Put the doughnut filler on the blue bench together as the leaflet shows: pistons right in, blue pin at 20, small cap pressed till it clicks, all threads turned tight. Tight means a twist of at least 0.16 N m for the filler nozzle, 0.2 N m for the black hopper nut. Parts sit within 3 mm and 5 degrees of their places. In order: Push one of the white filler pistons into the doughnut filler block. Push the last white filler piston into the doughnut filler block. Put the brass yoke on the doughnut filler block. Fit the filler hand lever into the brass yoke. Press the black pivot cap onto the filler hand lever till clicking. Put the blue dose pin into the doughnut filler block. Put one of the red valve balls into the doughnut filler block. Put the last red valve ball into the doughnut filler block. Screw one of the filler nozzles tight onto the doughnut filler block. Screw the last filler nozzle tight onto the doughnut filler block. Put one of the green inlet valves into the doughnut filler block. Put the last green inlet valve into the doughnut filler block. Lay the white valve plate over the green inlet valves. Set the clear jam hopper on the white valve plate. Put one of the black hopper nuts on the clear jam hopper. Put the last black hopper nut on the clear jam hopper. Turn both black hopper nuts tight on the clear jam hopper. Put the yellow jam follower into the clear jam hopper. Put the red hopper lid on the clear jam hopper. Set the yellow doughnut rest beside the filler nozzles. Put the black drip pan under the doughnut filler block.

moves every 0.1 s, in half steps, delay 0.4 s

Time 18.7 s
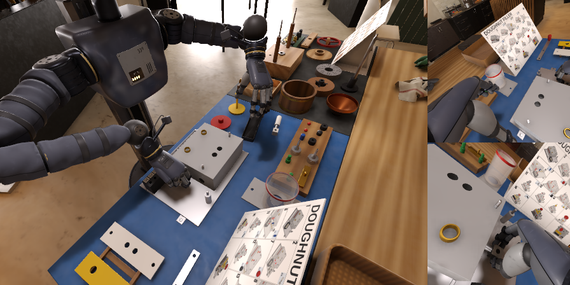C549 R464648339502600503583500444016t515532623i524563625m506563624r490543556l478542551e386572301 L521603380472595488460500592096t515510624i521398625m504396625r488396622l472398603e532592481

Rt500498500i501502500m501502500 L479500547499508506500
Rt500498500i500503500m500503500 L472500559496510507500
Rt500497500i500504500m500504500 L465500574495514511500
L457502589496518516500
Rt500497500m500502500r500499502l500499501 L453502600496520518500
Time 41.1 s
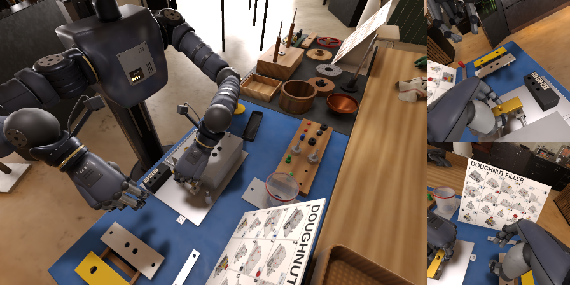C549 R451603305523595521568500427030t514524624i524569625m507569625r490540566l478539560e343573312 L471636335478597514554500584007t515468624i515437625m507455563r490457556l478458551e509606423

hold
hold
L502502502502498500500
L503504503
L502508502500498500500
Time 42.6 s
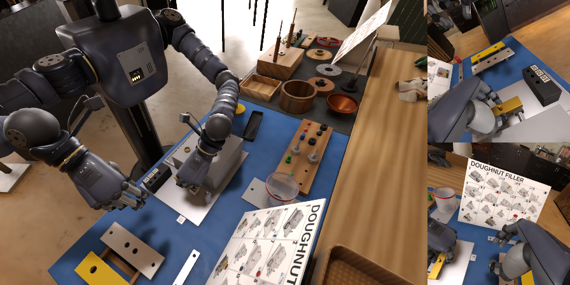C549 R451603306523595521568500427030t514524624i524569625m507569625r490540566l478539560e343573312 L471642335478596515554499584007t515468624i515437625m507455563r490457556l478458551e507610424

hold
L500502502
L504502501
L502504498
hold
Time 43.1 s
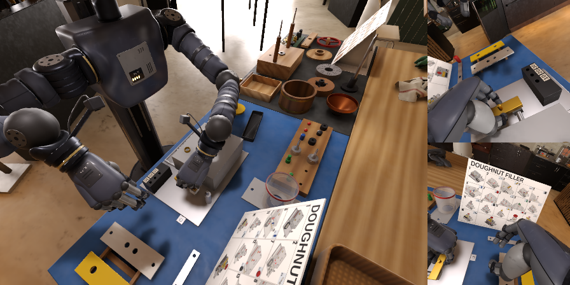C549 R451603306523595522568500427030t514524624i524569625m507569625r490540566l478539560e343573312 L471644335478596515554499584007t515468624i515437625m507455563r490457556l478458551e508610424

hold
L500500502
hold
hold
hold
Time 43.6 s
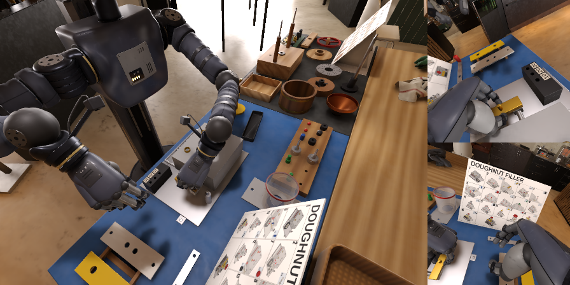C549 R451603306523595521568500427030t514524624i524569625m507569625r490540566l478539560e343573312 L471644335478596515554500584007t515468624i515437624m507455563r490457556l478458551e507610424

Rt501499501i500502501
Rt500491502i498511502m499493496
Rt501479502i497524502m498478478
Rt501473500i494527499m499477463
Rt501474497i493523496m503485459
Rm501496474
hold
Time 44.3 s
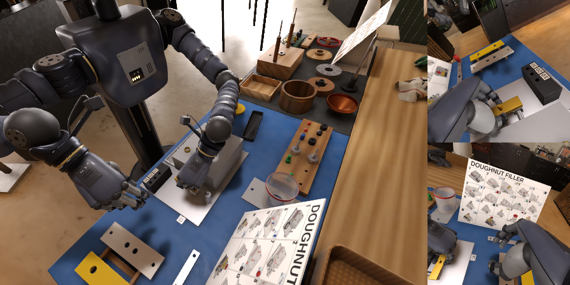C549 R451603306523595521568500427034t515521625i524573627m506568624r490540566l478539560e343573312 L471644335478596515554500584007t515468624i515437625m507455563r490457556l478458551e508610425

Rm500500496
hold
hold
R499506485498506502500t499513501i499492501 Lt501491497i502509497
R501514469497514503500t499516501i499489501 L500498500t500501500i500501500
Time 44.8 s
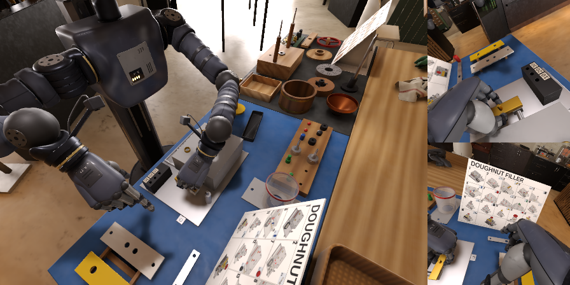C549 R451603306523595521568500427070t515489623i516605624m506544576r490540566l478539560e343573312 L471644335478596515554500584007t515468624i515437625m507455563r490457556l478458551e508610425

R500522453497522505500t500514501i500487501 Lt500501500i500499500
R501528439496530507500t500512500i500487500 Lt500502500i500498500
R501534424494540509500t500513500i500487500 Lt500503500i500497500
R501540412494548509500t500513500i500488500 L502498500i500497500
R501542404493554511500t500511500i500488500e550506477 L502492500t500503500i500499500
R502544400495558513500t500498500i500499500e565504474 L502484502i500501500
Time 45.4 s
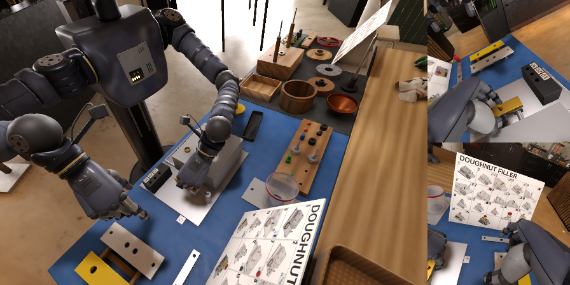C549 R451606299523596518561500421050t515503624i515593625m506544575r490540566l478539560e345573311 L471644335478596515554499584010t515470624i515435625m507455563r490457556l478458551e508610424

R504544400496560516500t501507499i501491499m500500498r500500499l500500499 L500478502t500503500i500501500
R504546400496560516500t500501500i500496500m500499500r499500500l501500500 L500476502500498502500
R504546398499558514500t500504500i500495500m500500501r500500501 L500474500500496502500m500500501r500500501
R502546400501556515500t500505499i500496499m500500501r500500501 L502476502500494500500t500502500i500499500m500501505r500503503l500501501
R502544410501550513500t501517496i502484496m500500497r500501498l500500498 L505476505502494500500t500502501i500498501m500502507r500502506l501502505
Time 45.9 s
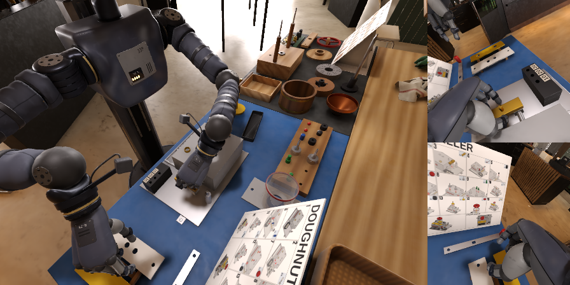C549 R451617274518598504519501402026t515518625i515576625m506544574r490540566l478539560e357575306 L471642335478597515554499584013t515472624i515433625m507455563r490457556l478458551e508609424

R503542423500542510500t500502500i500498500m500500499r500500499l499500500 L508476508502492500500m500501507r500501504l500501504
R501542441500532508500t500506499i500494499m500500498r500500498l500500499 L512476511500490500500i500499500m500502504r500500506l500501503
R501542461501524506500t499492502i498509502m500500502r500500501l500500501 L517474516500488500500i500499500m500500502l501502503
R502538482500516502500i499507501 L524466522500486502500m500500502r500500504l501501503
R501532496e516508502 L530458529500480502500
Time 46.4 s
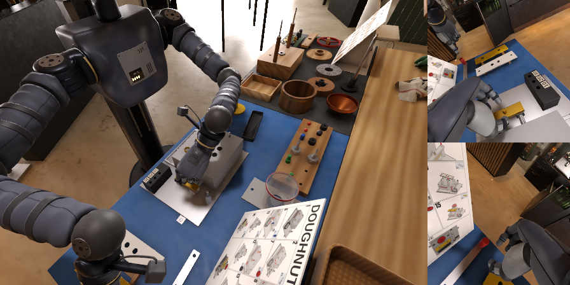C549 R452630247505600500467501406012t516527623i516565624m506543574r490540566l479539559e382580301 L472636336477596514550500586016t515475624i515432625m507457567r490460559l478460553e510607425

R500518502500502500500 L542450540502474502500m500499502l500500501
R500506502 L553446549502468502500l500500501
L568452562500460502500l500500501
L582462574500454502500
L589478579502452502500e538492603
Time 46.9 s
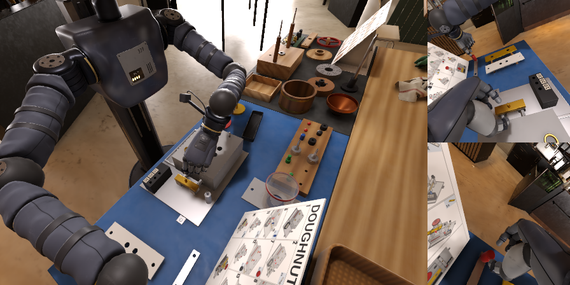C549 R452641237500600500448500414018t515524624i515570625m506543574r490540566l478539559e396584302 L477627341475596510538500593017t515476625i515430626m507457573r490460566l479461558e516605431

L590492582502454502500
R500498500 L585498579502458502500
L578502571502462502500
L566500560500470502500
L555500549500476500500
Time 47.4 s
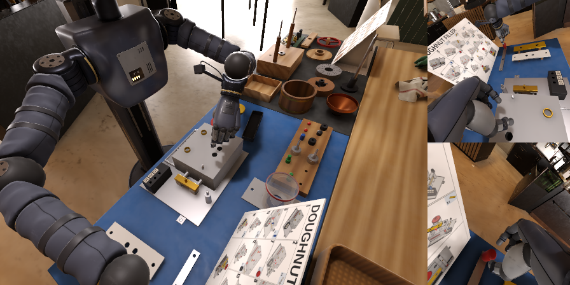C549 R452642237500600500448501414019t515523624i515571625m506543574r490540566l478539559e396584302 L497616358471596499499500600018t515476625i515430626m507457574r490460566l479461559e527603454

R500502500 L541500538502482500500
L529502527502488500500
L515500514
hold
L500500500500500500500
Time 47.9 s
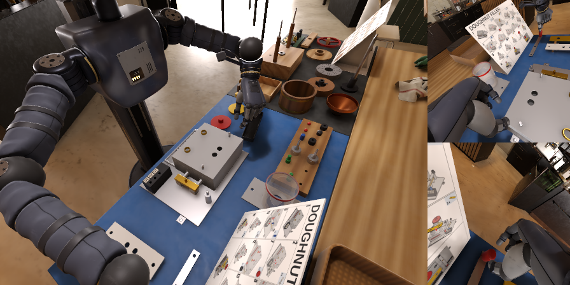C549 R452642237500600500448500414019t515523624i515571625m506543574r490540566l478539559e396584302 L516615375471595489468501595018t515476625i515430626m507457574r490460566l479461559e529603478

hold
R500502500
R500510500
R500520500500500502500
R502524500
R502524500
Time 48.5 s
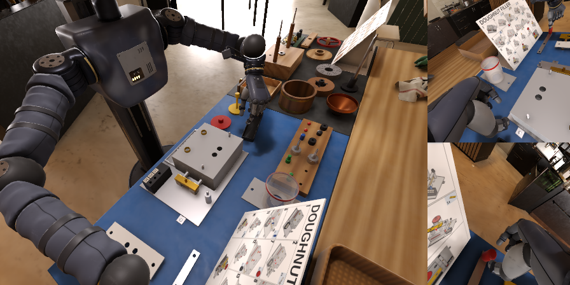C549 R452642237500600500448500414019t515523624i515571625m506543574r490540566l478539559e396584302 L521616380471595488461500592018t515476625i515430626m507457574r490460566l479461559e529602482

R500522500498498500500
R500516500
R500508500500500500500
Rt500505500i500497500
Rt500513500i500489500
